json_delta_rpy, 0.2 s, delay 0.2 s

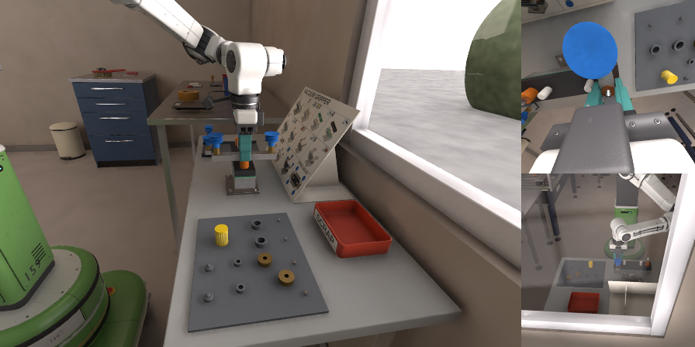R 630 -46 144, 0 0 -100, 0 -100 0, 26. Base. Camera 564 -649 395, 16 88 -45, 99 -16 3

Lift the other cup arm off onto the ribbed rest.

{"arm": {"position": {"x": 0.1, "y": 0.0, "z": 3.8}, "grip": 0.00}}
